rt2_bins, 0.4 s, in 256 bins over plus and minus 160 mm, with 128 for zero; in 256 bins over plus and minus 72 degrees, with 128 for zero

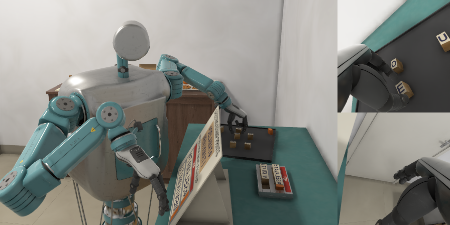R 468 -238 176, 0 0 -100, 100 0 0, 96, tips 15 -12 123, 21 106 124, 4 106 125. L 200 551 44, -1 0 -100, -71 -70 0, 18, tips 15 -24 124, 15 -70 125, 6 -43 74. Base. Camera 1032 -710 650, -68 66 -32, 71 71 -3

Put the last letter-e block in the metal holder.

0 128 128 128 128 128 128 0 128 128 128 128 128 128 128 128 128 128 128 121 128 128 128 226 128 124 128 128 131 128 128 128 128 128 128 128
